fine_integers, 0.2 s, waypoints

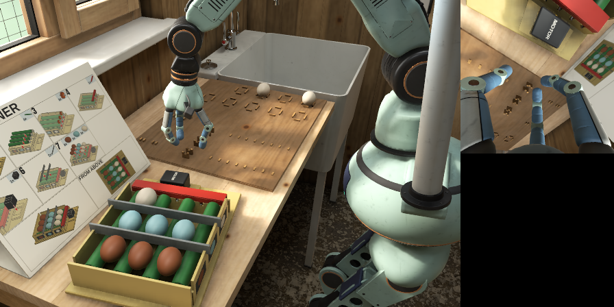R 462 181 110, 9 5 -99, 99 12 9, 41, tips 0 -54 147, 13 8 147, -13 8 147. Base. Camera -12 955 650, 34 -77 -55, -91 -41 0
46177,18118,10967,20567,23275,1524,4058,0,-5421,14691,1308,770,14684,-1349,759,14685,0,0,0

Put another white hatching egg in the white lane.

46117,12818,10970,20680,23193,1254,4069,0,-5480,14693,1311,780,14671,-1374,757,14674,-2,-3,0
